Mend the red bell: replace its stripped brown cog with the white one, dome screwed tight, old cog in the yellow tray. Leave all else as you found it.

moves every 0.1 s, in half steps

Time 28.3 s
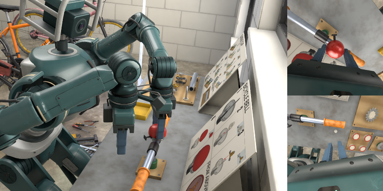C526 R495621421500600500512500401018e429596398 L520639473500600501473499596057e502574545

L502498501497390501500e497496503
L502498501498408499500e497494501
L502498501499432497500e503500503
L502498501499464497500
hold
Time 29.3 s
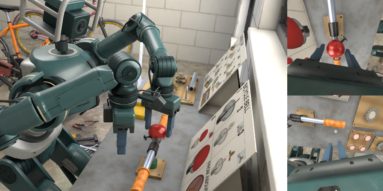C526 R495622421500600500512500401018e429596398 L520639473500600500416500554066e502574546

hold
L500500500500514500500
L500500500502536501500
L500500500502562501500
L498502499500590500500
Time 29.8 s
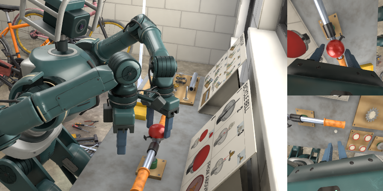C526 R495622421500600500512500401018e429596398 L520639473500600500438500578066e504575546

L500502500500608500500
L500502500501612498500
L500500500501614498500
L500500500500614500500
L500500500500614500500
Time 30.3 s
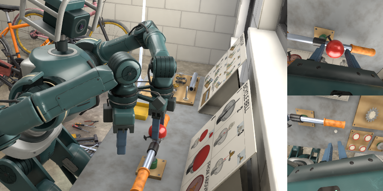C526 R495622421500600500512500401018e429596398 L520639473500600500535500593066e509581548

L500500500500612500500
L500500500501612498500
L500502500501614498500
L500502500500614500500e509514499
L500500500502614501500
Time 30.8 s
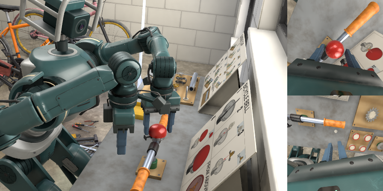C526 R495622421500600500512500401018e429596398 L520639473500600500598500517066e513586548

L500500500500614500500
L500502500500614500500
L500500500501614498500
L500500500501612498500
L500500500500612500500
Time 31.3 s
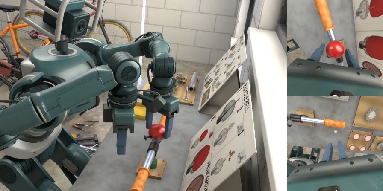C526 R495622421500600500512500401018e429596398 L520639473500600500565500424066e515590548

L500500500502614501500
L500500500500614500500
L500502500500614500500
L500500500501614498500
L500500500501614498500e502504496
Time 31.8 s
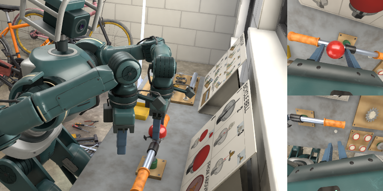C526 R495622421500600500512500401018e429596398 L520639473500600500468500405066e517595548

L500500500500600500500
L500500500500578500500
L500500500500550500500
L500500500502524501500
L500500500
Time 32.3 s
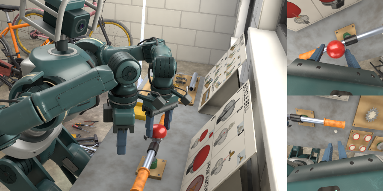C526 R495622421500600500512500401018e429596398 L520639473500600500425500433066e517596547

hold
L500500500500498500479
L500500500
hold
hold
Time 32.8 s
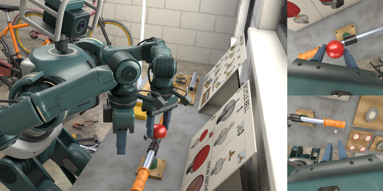C526 R495622421500600500512500401018e429596398 L520639473499600500426499433056e517596547

hold
hold
L501500503501488498500
L501500503501466498500
L502500501500436500500
L502500501500408500500
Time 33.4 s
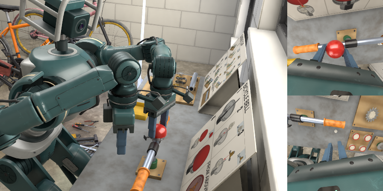C526 R495622421500600500512500401018e429596398 L519639473499600500451500413056e517595547

L504500502500392500500
L504500502500386500500
L504500502500384500500
L502500501500384500500
L502500501501386498500
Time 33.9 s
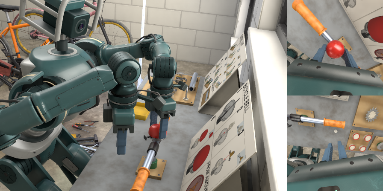C526 R495622421500600500512500401018e429596398 L520639473499600500549500413055e516592547

L502500501501386498500e490478502
L501500503500386500500
L501498503500386500500
L502498501500386500500
L502498501500386500500
